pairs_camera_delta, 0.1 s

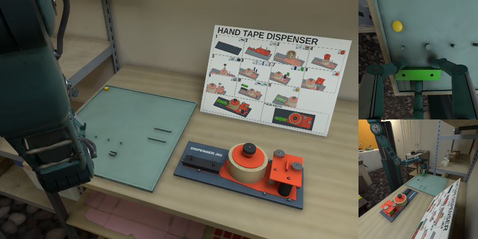R -352 63 865, 1 78 63, 62 49 -61, 60, tips 0 -39 152, 33 19 152, -33 19 153. Base. Camera 614, -1 -78 -63

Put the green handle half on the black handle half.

position x=+0 y=+0 z=+0 grip=-10 thumb thumb_x=+0 thumb_y=+5 thumb_z=+0 index index_x=-4 index_y=-2 index_z=+0 middle middle_x=+5 middle_y=-3 middle_z=+0 | base forward=+0 left=+0 turn_left=+0.0
